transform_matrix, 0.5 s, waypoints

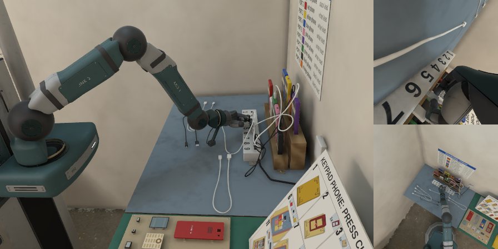R 675 372 56, 97 -7 -22, 4 99 -13, 3, tips 18 33 106, 18 59 109, 6 45 63. Base. Camera 611 -655 606, -17 87 -46, 99 13 -11
matrix: -0.228 0.044 0.973 0.675 -0.121 0.990 -0.073 0.372 -0.966 -0.134 -0.220 0.056; gripper: 0.003; thumb: 0.018 0.033 0.106; index: 0.018 0.059 0.109; middle: 0.006 0.045 0.063
base: 0.000 0.000 0.000

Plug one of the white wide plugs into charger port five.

matrix: -0.233 0.041 0.972 0.677 -0.125 0.990 -0.071 0.371 -0.964 -0.138 -0.226 0.049; gripper: 0.000; thumb: 0.020 0.052 0.096; index: 0.022 0.040 0.096
